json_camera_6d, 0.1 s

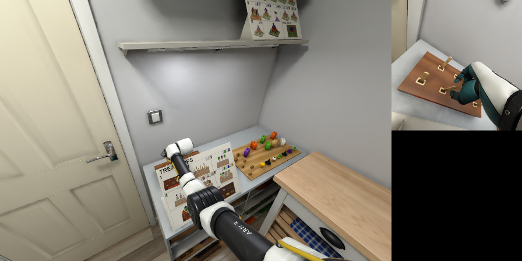R -106 191 874, 0 84 55, -40 -50 77, 12, tips 15 28 124, 15 66 126, 6 44 69, -10 41 61, -22 40 57. Base. Head -23 33. Camera 759, 0 -84 -55
{"arm": {"position": [-0.106, 0.191, 0.874], "rotation": [-0.918, 0.218, -0.331, -0.396, -0.504, 0.767], "gripper": 0.012, "thumb": [0.015, 0.028, 0.124], "index": [0.015, 0.066, 0.126], "middle": [0.006, 0.044, 0.069], "ring": [-0.010, 0.041, 0.061], "little": [-0.022, 0.040, 0.057]}, "base": [0.000, 0.000, 0.000], "head": [-0.409, 0.574]}

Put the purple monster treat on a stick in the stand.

{"arm": {"position": [-0.107, 0.182, 0.867], "rotation": [-0.918, 0.218, -0.331, -0.397, -0.505, 0.767], "gripper": 0.008, "thumb": [0.015, 0.030, 0.124], "index": [0.015, 0.064, 0.125], "middle": [0.006, 0.043, 0.072], "ring": [-0.010, 0.041, 0.064], "little": [-0.021, 0.039, 0.059]}, "base": [0.000, 0.000, 0.000], "head": [-0.409, 0.575]}
